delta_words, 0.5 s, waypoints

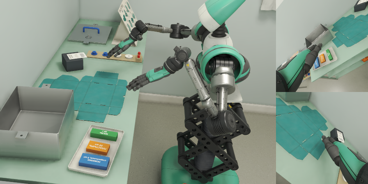R -17 865 1762, 9 100 1, -99 9 -8, 29, tips 56 104 74, 27 144 97, 5 151 105, -17 145 97, -40 123 85. L 115 719 1164, 0 100 0, 100 0 -7, 30, tips 56 -104 74, 27 -144 97, 4 -154 102, -18 -145 97, -40 -123 85. Base. Camera 1814, 4 53 85, 100 -7 0

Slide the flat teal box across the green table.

R left 58 down 54 away 17 close 1t500500500m500503496r500500500l500500500 L left 120 down 94 away 129 cw 6 tipright 3 open 1t500500500r500501500l500500500 B500500500
